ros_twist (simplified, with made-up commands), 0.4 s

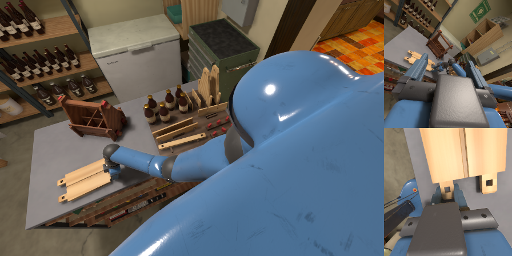R 552 60 21, 10 33 -94, 95 -32 -1, 29. L 313 343 443, 86 -50 -13, -36 -76 53, 94. Base. Camera 79 -50 878, 37 -39 -84, -72 -69 0

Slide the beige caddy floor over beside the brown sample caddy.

right_twist: {linear: {x: 0.005, y: -0.146, z: 0.000}, angular: {x: -0.01, y: 0.01, z: 0.07}}
right_gripper: {position: 0.000}
left_twist: {linear: {x: 0.000, y: 0.000, z: 0.000}, angular: {x: 0.00, y: 0.00, z: 0.00}}
left_gripper: {position: 0.094}
cmd_vel: {linear: {x: 0.000, y: 0.000}, angular: {z: 0.000}}
